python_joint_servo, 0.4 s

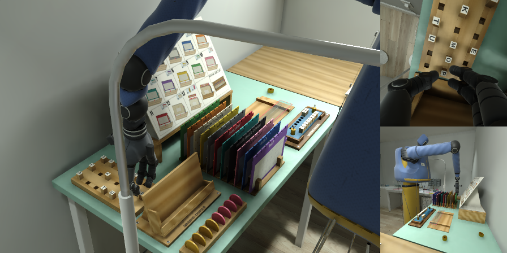R joints 99 -6 -122 97 -57 5 -96, 619 220 74, 0 0 -100, 31 -95 0, 20, tips 0 -22 176, 15 21 178, -15 20 177. Torso joints 810. Base. Camera -74 765 856, 56 -61 -56, -74 -67 0
arm.servo_j([1.730, -0.111, -2.125, 1.690, -0.990, 0.085, -1.678])
arm.gripper.move(0.020)
arm.move_thumb(0.000, -0.022, 0.176)
arm.move_index(0.015, 0.021, 0.178)
arm.move_middle(-0.015, 0.020, 0.177)
torso.move(0.810)
base.move(0.000, 0.000, 0.000)

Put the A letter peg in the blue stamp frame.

arm.servo_j([1.743, -0.099, -2.158, 1.533, -0.976, 0.188, -1.823])
arm.gripper.move(0.019)
arm.move_middle(-0.015, 0.020, 0.178)
torso.move(0.812)
